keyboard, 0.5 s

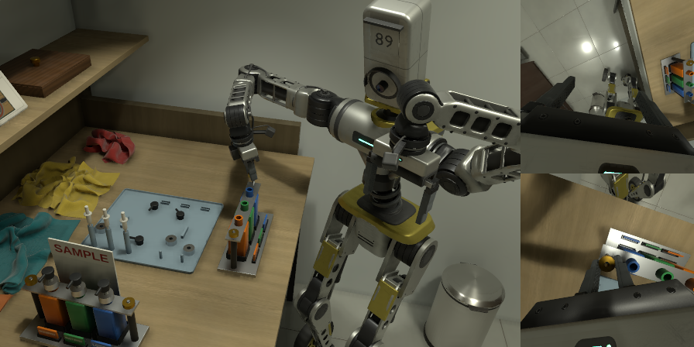R 2 800 1212, 23 97 8, 33 0 -95, 27. L 276 533 724, 0 100 0, -67 0 74, 110. Base. Camera 977, 2 55 83, 100 -4 0

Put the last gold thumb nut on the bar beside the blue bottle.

R> d4 f5 w3 q3 x10
